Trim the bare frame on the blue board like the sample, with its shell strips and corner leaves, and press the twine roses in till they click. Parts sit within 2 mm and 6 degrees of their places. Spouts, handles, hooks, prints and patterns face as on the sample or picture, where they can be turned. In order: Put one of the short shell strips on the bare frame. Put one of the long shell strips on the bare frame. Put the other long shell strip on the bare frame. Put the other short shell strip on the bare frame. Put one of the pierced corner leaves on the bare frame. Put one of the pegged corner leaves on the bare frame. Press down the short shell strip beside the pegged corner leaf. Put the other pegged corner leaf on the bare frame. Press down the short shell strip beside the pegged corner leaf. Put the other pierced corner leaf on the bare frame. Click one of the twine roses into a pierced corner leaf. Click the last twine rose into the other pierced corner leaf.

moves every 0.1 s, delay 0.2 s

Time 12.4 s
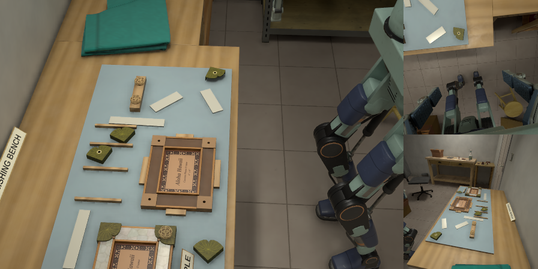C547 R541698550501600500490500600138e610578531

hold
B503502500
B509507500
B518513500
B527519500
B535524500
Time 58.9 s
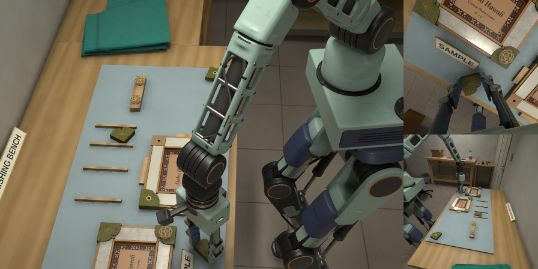C547 R496744396501600500432500573047e533606436

R496484511500509500500
R494491517500514500500
R492497521500517500500
R491499521500518500500
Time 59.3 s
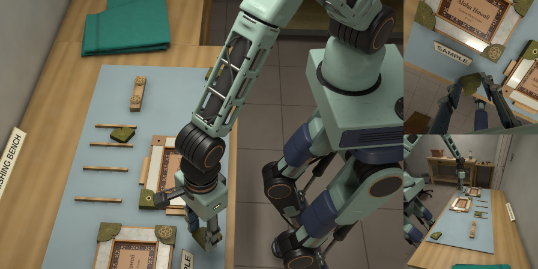C547 R494738401501600500443500582047e536601440

R492500521500518500500
R492500522501518500500
R492500523501518500500
R492500522500518500500
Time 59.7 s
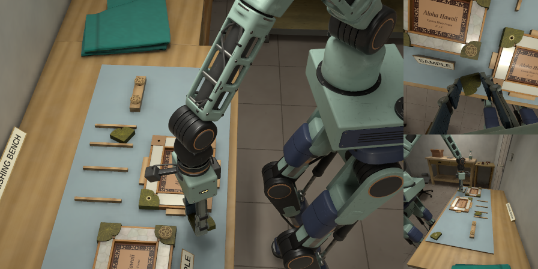C547 R491738411500600500468500595047e536600443

R492500522500518500500
R492500522500519500500
R492500522500518500500
R492500522501518500500
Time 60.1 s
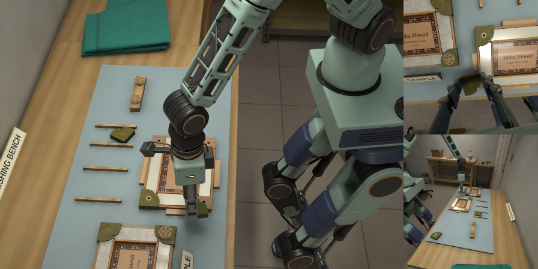C547 R488738419500600500492500600047e535599445

R492500521501518500500
R492500522500518500500e499499502
R491500523500518500500
R492500522500518500500
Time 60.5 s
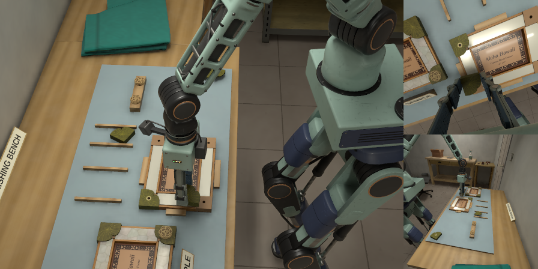C547 R484738429501600500520500598047e534598448

R492501522500518500500
R492500522500518501500
R492500521501518500500
R492500522501519500500
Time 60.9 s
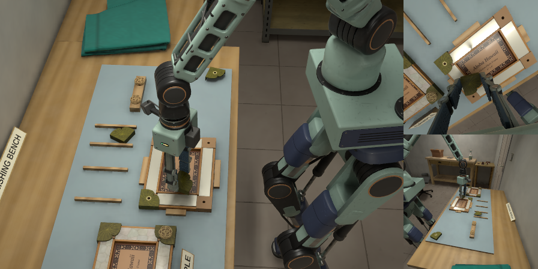C547 R481738440500600500549500587047e533598450

R492500522500518500500
R492500523500518500500
R492500522500518500500
R491500522500518500500
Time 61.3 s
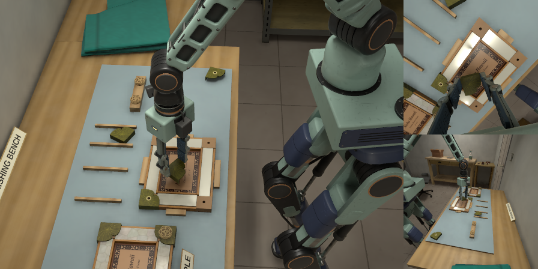C547 R477738450500600500572500569047e531598452

R491500522500518500500
R492500522500518500500
R492500522501518500500
R492500522501518501500
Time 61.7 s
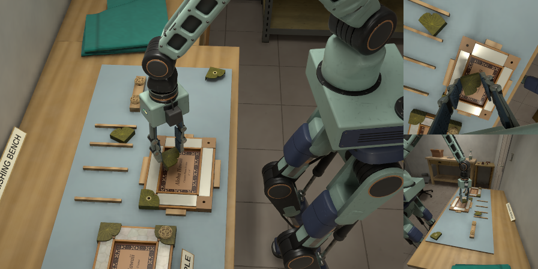C547 R474738459500600500587500550047e529599454

R492500522500518501500
R492500522500519500500
R492500522500518500500
R492501521500517500500
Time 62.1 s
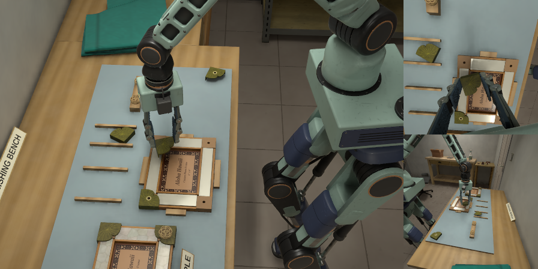C547 R471737469500600500597500523047e526600456

R493504518500515500500
R495508514500512500500
R497509509501507500500
R498507504
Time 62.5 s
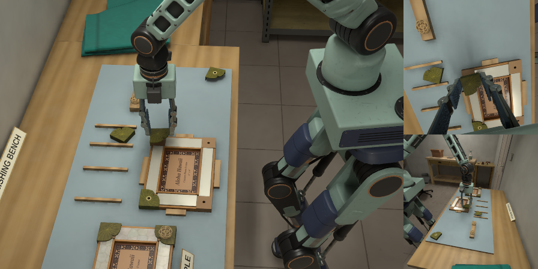C547 R468739478500600500600500497047e522603458

R500504501500501500500
hold
hold
R500500499
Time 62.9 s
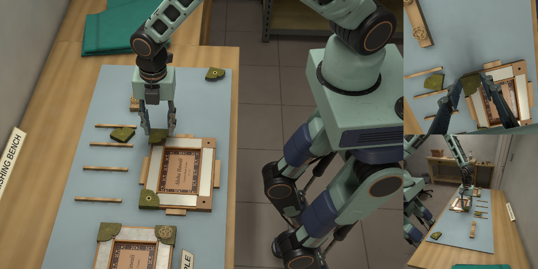C547 R467741479500600500600500494047e520605458

hold
R500503500
R500506500
R500507500
R500506500
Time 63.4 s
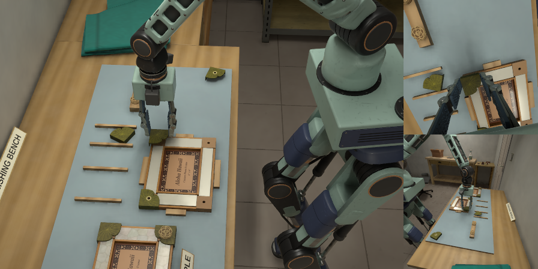C547 R467742479500600500600500494047e520605458

R500506500
R500507500
R500509500
R500509500
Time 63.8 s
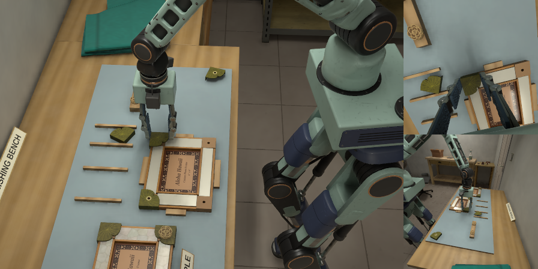C547 R467745479500600500600500494047e518607458

hold
R500507499
hold
hold
R500503499
